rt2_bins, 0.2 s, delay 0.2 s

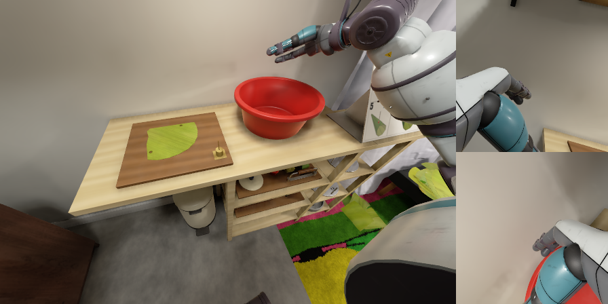R 678 -457 240, 68 62 -39, 55 -78 -29, 119, tips 21 -14 152, 30 130 154, 6 130 155. L 629 321 188, 45 -74 -51, -87 -23 -44, 119, tips 21 13 152, 30 -130 154, 6 -130 154. Base. Head -29 47. Camera 248 -39 386, 60 -33 -73, -48 -88 0

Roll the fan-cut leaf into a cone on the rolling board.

0 128 128 128 128 128 128 0 128 128 128 128 128 128 128 128 128 128 128 128 128 128 128 0 128 128 128 128 128 128 128 128 128 116 136 124 128 128
